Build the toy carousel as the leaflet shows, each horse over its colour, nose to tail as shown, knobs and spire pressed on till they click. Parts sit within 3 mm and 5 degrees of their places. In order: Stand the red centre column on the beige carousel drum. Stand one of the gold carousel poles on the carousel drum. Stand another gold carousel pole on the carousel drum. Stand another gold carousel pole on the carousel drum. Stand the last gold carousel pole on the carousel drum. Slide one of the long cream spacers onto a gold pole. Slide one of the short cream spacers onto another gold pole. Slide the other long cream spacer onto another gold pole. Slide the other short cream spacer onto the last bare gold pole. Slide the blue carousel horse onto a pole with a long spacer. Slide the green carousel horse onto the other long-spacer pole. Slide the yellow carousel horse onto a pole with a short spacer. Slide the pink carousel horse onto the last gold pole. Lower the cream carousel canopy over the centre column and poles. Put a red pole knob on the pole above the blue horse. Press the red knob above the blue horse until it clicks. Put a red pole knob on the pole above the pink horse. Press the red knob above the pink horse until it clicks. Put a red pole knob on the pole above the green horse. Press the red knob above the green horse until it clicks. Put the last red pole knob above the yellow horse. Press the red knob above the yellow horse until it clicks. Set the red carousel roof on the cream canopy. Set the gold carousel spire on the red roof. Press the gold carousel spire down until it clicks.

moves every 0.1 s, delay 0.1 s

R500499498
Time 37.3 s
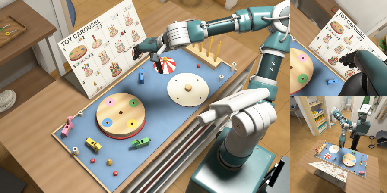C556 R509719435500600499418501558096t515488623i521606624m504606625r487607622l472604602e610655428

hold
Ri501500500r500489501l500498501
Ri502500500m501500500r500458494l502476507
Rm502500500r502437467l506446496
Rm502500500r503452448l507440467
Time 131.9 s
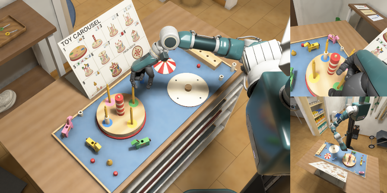C556 R508741430502592461400504503020t515523625i515571625m507544574r490540566l479539559e612709441

R550503523500506500500
R549506523500505500500
R548509524500505500500
R548512524500506500500
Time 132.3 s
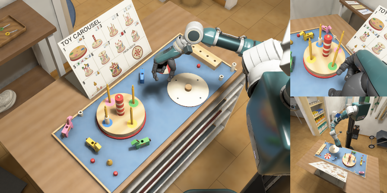C556 R527743439498592461401503511020t515523625i515571625m507544574r490540566l479539559e627707434

R547514523500506500500
R546517522500506500500
R544519521501506500500
R544522521501506499500
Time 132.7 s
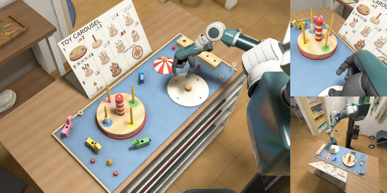C556 R547750450494592461402502520020t515523625i515571625m507544574r490540566l479539559e640705423

R543524521500505499500
R542525520500505500500
R542526520501506500500
R542526520501506500500
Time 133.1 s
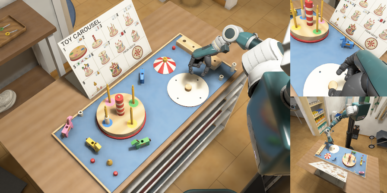C556 R565760459490592462404501528020t515523625i515571625m507544574r490540566l479539559e646704414

R541525520501506500500
R541525520500505499500
R541525520500505499500
R537523518501505500500
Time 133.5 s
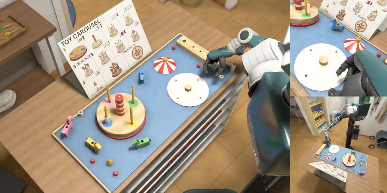C556 R583771469487592463407501536020t515523625i515571625m507544574r490540566l479539559e647705410

R533519515501505500500
R525514511501504499500
R517510508
R508505504500501500500
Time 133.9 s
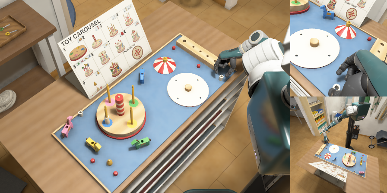C556 R597780476484592465409500542020t515523625i515571625m507544574r490540566l479539559e645707411

R502502501
hold
hold
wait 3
R498500499
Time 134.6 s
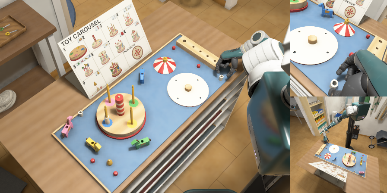C556 R597780476484592465410500543020t515523625i515571625m507544574r490540566l479539559e645707412

hold
R498499499
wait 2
R499508499501501500500
R499516498
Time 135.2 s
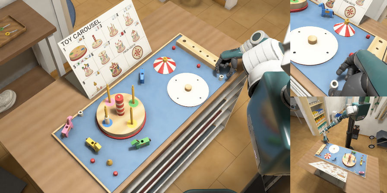C556 R597780476484592465410500543020t515523625i515571625m507544574r490540566l479539559e644708412

R499517498
R499512499501500500500
R499506499
hold
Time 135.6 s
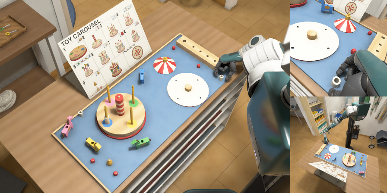C556 R597787476483592466410499544020t515523625i515571625m507544574r490540566l479539559e642710412

hold
Rt500503500i500498500
Rt500505500i500495500
Rt500505500
Rt500505500i500495500
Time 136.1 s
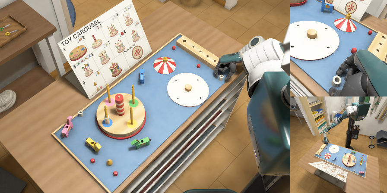C556 R597787476483593466410499544016t515525625i515569625m507544574r490540566l479539559e642710412

Rt500505500i500495500
Ri500495500
Rt499505500i500495500
Rt500505500i501495500
